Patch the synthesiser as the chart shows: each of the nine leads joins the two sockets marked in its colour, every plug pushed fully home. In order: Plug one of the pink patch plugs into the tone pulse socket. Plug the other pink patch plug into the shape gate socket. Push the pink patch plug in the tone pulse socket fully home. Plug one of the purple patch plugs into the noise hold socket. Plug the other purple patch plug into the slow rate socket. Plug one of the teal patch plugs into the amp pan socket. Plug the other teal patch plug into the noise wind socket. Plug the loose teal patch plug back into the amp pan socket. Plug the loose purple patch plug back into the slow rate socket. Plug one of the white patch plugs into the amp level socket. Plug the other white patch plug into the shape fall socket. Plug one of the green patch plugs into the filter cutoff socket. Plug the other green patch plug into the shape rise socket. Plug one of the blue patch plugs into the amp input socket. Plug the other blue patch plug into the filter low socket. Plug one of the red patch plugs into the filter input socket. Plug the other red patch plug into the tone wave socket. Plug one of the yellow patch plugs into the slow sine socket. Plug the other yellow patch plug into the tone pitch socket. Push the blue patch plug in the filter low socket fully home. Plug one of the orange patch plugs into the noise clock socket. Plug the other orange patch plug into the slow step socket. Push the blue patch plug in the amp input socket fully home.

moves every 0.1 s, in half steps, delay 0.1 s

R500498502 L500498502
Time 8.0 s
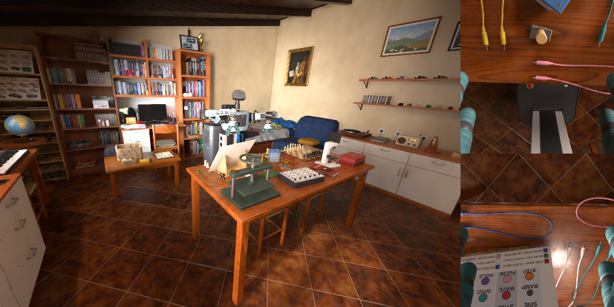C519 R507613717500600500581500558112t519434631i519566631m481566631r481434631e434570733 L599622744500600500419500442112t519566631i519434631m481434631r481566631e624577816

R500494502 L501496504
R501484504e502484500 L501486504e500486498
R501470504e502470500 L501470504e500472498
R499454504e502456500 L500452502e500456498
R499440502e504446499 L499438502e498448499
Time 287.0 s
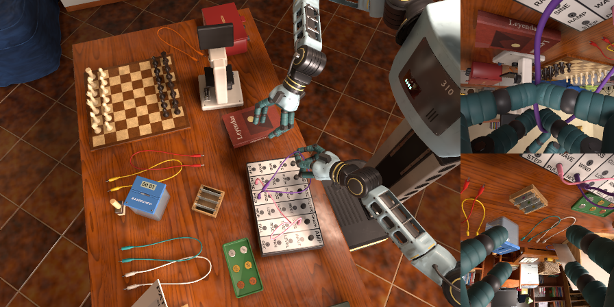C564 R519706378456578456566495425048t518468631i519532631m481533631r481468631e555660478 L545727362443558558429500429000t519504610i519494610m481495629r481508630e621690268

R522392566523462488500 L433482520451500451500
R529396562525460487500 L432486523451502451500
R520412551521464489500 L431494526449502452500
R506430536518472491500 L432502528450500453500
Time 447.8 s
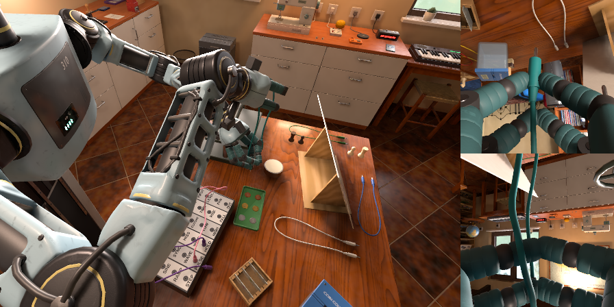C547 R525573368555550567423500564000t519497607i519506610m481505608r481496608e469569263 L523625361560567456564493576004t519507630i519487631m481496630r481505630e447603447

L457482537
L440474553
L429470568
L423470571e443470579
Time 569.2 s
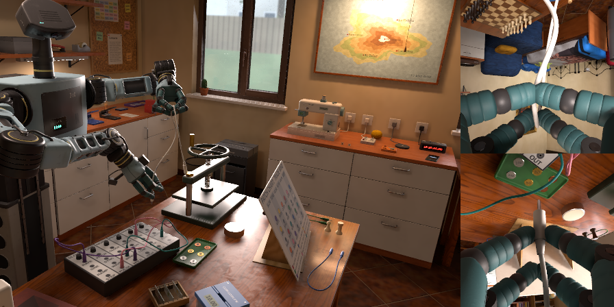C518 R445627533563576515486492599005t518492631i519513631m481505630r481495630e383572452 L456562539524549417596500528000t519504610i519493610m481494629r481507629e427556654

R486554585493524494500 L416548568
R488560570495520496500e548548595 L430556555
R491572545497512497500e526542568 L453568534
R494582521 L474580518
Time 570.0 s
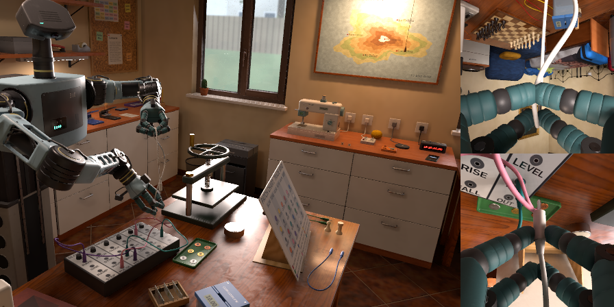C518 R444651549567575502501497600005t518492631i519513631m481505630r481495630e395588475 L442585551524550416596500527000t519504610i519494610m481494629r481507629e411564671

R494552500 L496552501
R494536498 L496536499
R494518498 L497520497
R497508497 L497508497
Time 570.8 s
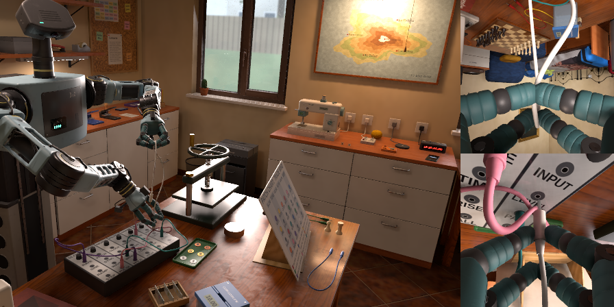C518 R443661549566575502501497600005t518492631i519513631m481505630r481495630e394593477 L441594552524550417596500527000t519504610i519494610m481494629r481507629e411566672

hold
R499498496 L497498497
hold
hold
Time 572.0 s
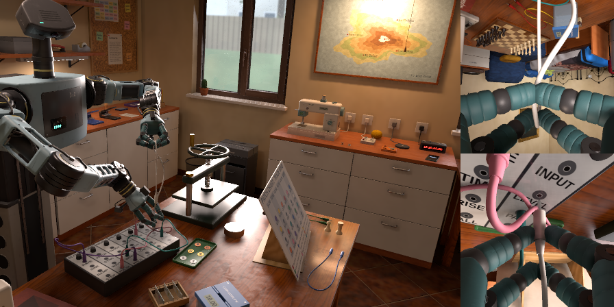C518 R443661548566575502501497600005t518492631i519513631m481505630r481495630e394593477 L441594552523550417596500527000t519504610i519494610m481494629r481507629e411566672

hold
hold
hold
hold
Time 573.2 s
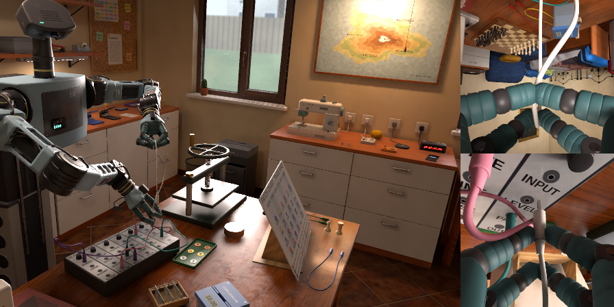C518 R442661551567575502498499600005t518492631i519513631m481505630r481495630e394594479 L441594552523550417596500527000t519504610i519494610m481494629r481507629e411566672

hold
hold
hold
hold
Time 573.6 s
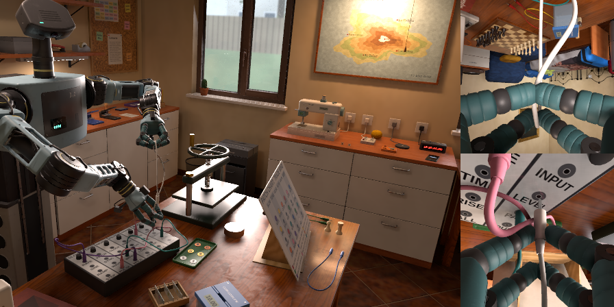C518 R443661549567575502498499600005t519492631i519513631m481505630r481495630e394593477 L441594551523550417596500527000t519504610i519494610m481494629r481507629e411566672

hold
R501502498498498499500 L497502497
R502502499497496497500
R502504499497496497500 L497506497
R501506498 L496506499
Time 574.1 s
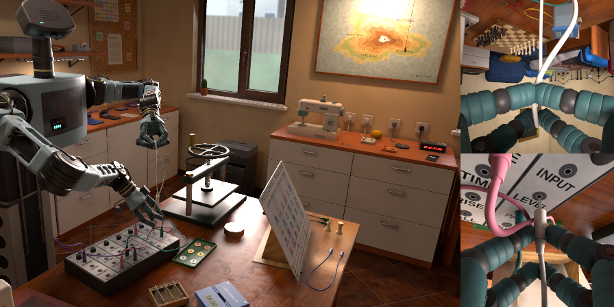C518 R443661549567574501498500600005t519492631i519513631m481505630r481495630e394593477 L441594551524550417596500527000t519504610i519494610m481494629r481507629e411566672

R498508499 L496508499
R498510499 L496510499
R498510499 L496512499
R498512499 L498512499
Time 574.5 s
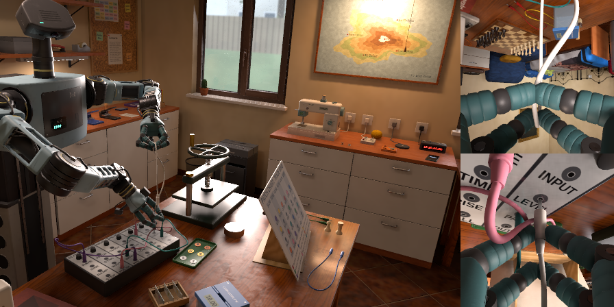C518 R444662549567574501497501600005t519492631i519513631m481505630r481495630e394594478 L441596551523550417596500527000t519504610i519494610m481494629r481507629e411567672

hold
L499504498
hold
hold
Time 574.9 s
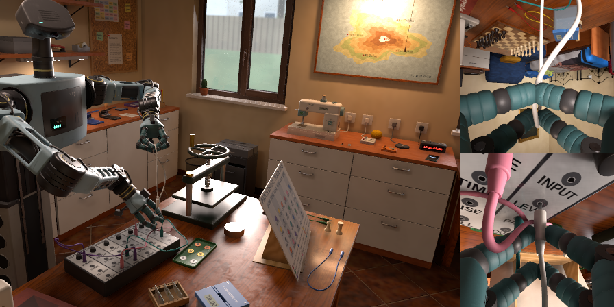C518 R444663549568574501497501600005t519492631i519513631m481505630r481495630e394594478 L441597552524550417596500527000t519504610i519494610m481494629r481507629e411567672

hold
hold
R501516498496496499500t500522487i500467480m500471480r500529480
R503528497495496496500t500526484i500462474m500467475r500533474e503504511 L498502499
R503532497t500526483i500462473m500466474r500534473 L498504499
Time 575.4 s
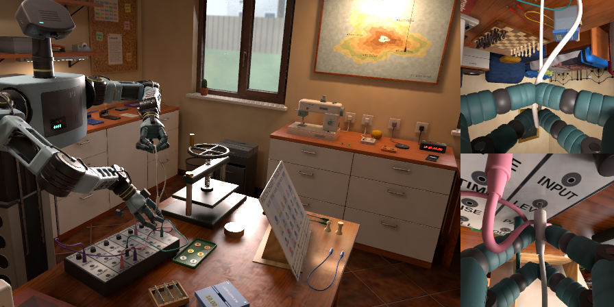C518 R444664549568574502496501600004t519492631i519513631m481505630r481495630e394594478 L441598551524550417596500527000t519504610i519494610m481494629r481507629e411568672

R501528496498498499500 L498508499
R499524498 L499508498
R484520498t501517489i500468477
R484520498
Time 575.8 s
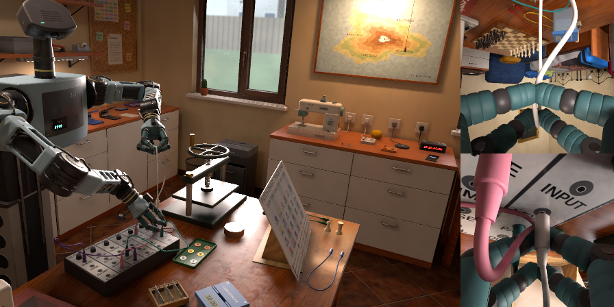C518 R446667549569573501495503600000t518500626i519507629m481505629r481495630e394595480 L442599552523550417596501527000t519504610i519494610m481494629r481507629e411568672

R484524498i500468476
R484522498t501491505i500504502m500499502r500502502 L497500497
L499500498
Rt501492504m500497501r500503501
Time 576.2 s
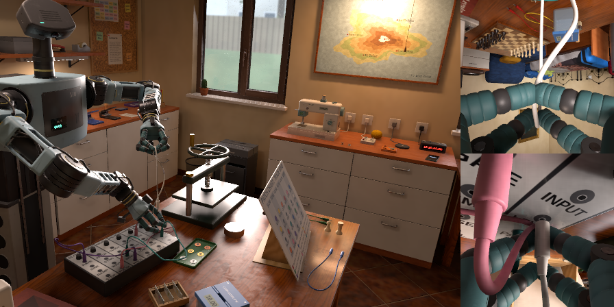C518 R446669549569572501495503600000t518499627i519507629m481506630r481495630e394596480 L441599552524550417596500527000t519504610i519494610m481494629r481507629e411568672

R487518494m500493499r500505499
Rt501506498i500488495m500483491r500517491
Rt501515491i500474485m500469479r500530479
Rt501522485i500464474m500460467r500540467
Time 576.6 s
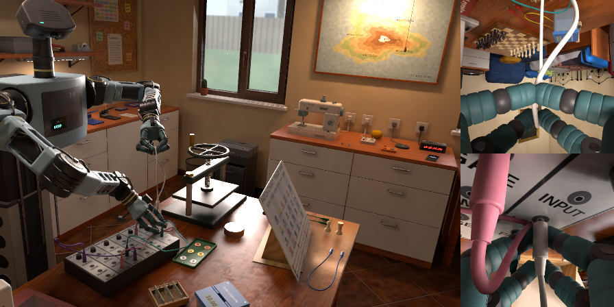C518 R446669549569572501495503600000t517497629i519508630m481506633r481495632e394596480 L441599552523550417596500527000t519504610i519494610m481494629r481507629e411568671

hold
hold
Ri500467475
Rr500538468
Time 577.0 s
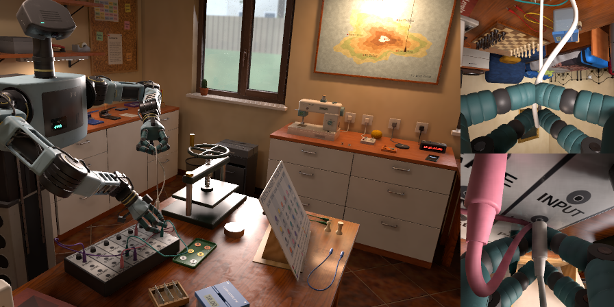C518 R446669549569572502495503600000t517499628i519505629m481505632r481496632e394596480 L441599552523550417596500527000t519504610i519494610m481494629r481507629e411568671

hold
hold
hold
R484500491t501519487
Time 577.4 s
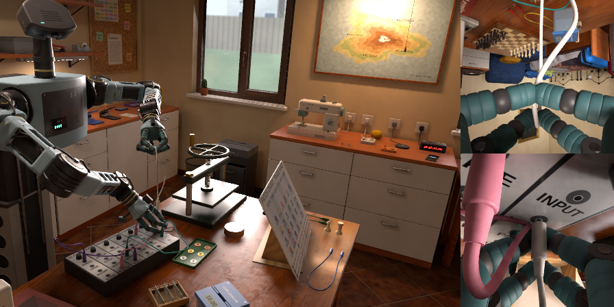C518 R446669549569572502495503600000t517500627i519504628m481505632r481496631e394596480 L441599552523550417596500527000t519504610i519494610m481494629r481507629e411568671

R484484491t501514491i500474482m500467475r500532475
R483468493t501499499i500491495m500487490r500512491
R483456495t501483503i500510501m500509498r500490498
R482460497501500504500t501480504i500513501m500514500r500484500
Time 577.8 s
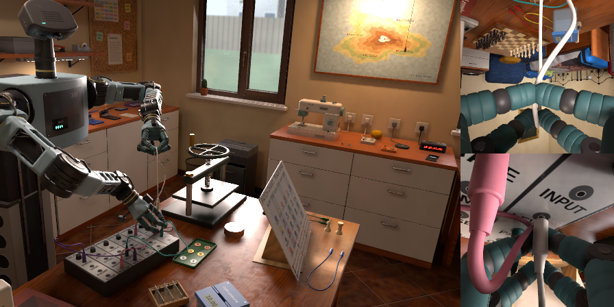C518 R446668549568573501495503600000t517499627i519507630m481506632r481496631e394595479 L442600552523550417596501527000t519504610i519494610m481494629r481507629e411568671

R485476500503502511500t501481503i500513501m500513501r500483501
R491488504504504514500i500509500r500489501
R495494503504506516500t500498500i500503500r500494501
Rt500502500i500499500r500496501
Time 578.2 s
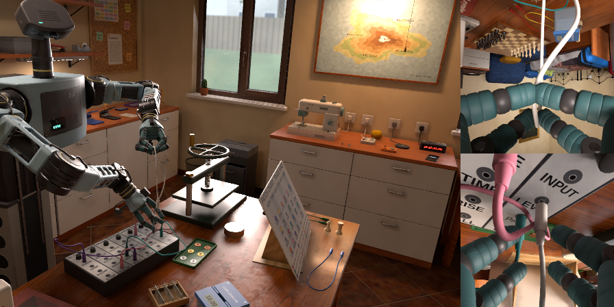C518 R443662549565576502496501600027t519478631i519521631m481518631r481481631e394593478 L441599551524550417596500527000t519504610i519494610m481494629r481507629e411568671

Ri500498500
hold
hold
R496500499
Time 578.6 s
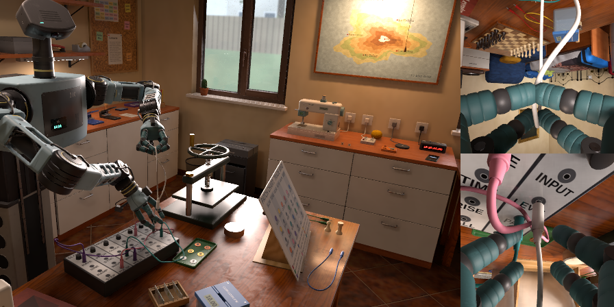C518 R443662549562579501497500600024t519480631i519520631m481520631r481479631e395592478 L441599551523550417596500527000t519504610i519494610m481494629r481507629e411568671

hold
hold
Rr500499500
hold
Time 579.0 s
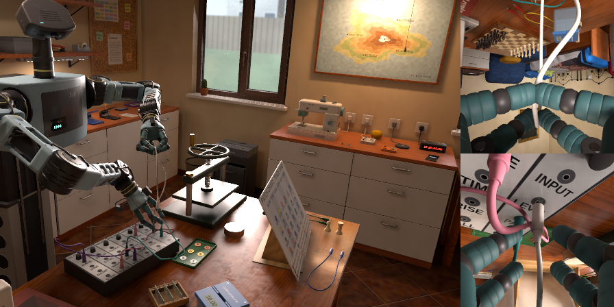C518 R443662549562579501497500600024t519480631i519520631m481520631r481479631e395593478 L441599551523550417596500527000t519504610i519494610m481494629r481507629e411568672

hold
hold
hold
R497500497501502496500t500505500i500495500m500494500r500504500
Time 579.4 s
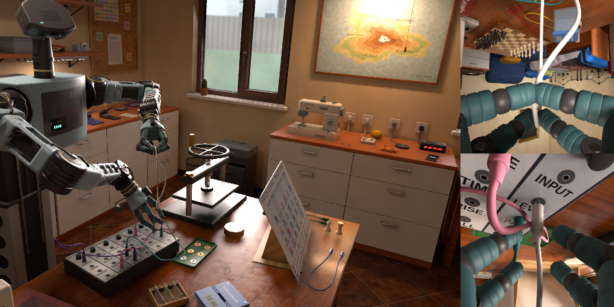C518 R443662549562579501497500600024t519480631i519520631m481520631r481479631e395593478 L441599551523550417596500527000t519504610i519494610m481494629r481507629e411568672

R497498495502502494500
R497498495502502494500t500505500i500495500r500505500
R499498498501500496500t500505500i500495500m500494500r500504500
Rt500505500i500495500m500494500r500504500
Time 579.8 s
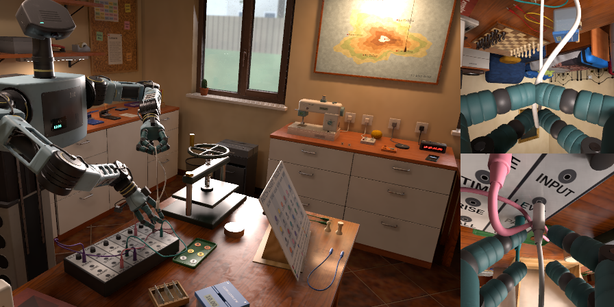C518 R443662549563577501498500600015t519484631i519516631m481515631r481483631e394593478 L441599551523550417596500527000t519504610i519494610m481494629r481507629e411568672

Rt500505500i500495500m500494500r500505500
Rt500505500i500495500m500494500
Rt500505500i500500499m500494500r500504500
Rt500501500i500501500m500494500r500505501
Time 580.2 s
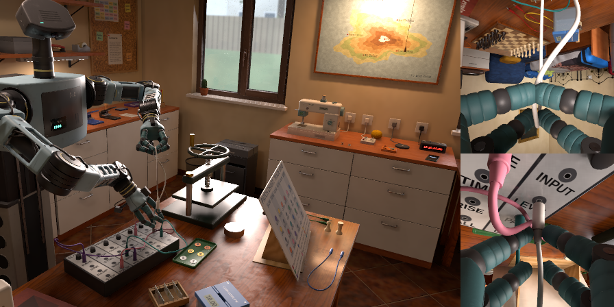C518 R443662549564577502498500600006t519490631i519512632m481508631r481488631e394593477 L441599551523550417596500527000t519504610i519494610m481494629r481507629e411568672

R500500500t500500499m500494499r500505500
Rr500505500
R500502500m500496499r500507499
R498506499
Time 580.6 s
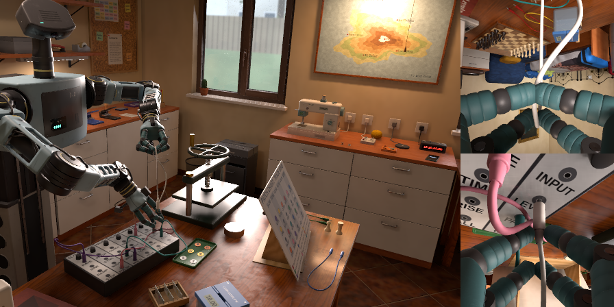C518 R443662549564577502498500600007t519490631i519513632m481504632r481491632e394593478 L441599551524550417596500527000t519504610i519494610m481494629r481507629e411568672

R499510498r500508499
R499512498t500504498i500491496m500490495r500510495
R499512498t500506498i500488496m500487494r500512494
R499512498t500507498i500487495m500485493r500513493
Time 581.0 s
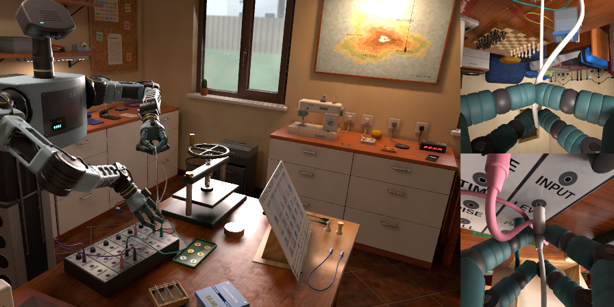C518 R443663549564577502498500600007t519490631i519513632m481505633r481493633e394594478 L441599551524550417596500527000t519504610i519494610m481494629r481507629e411568672

R499512498t500507497i500487495m500485492r500514493
Rt500508497i500486494m500484492r500515492
Rt500508496i500485493m500482490r500517491
R501506498t500509496i500484493m500481490r500518490
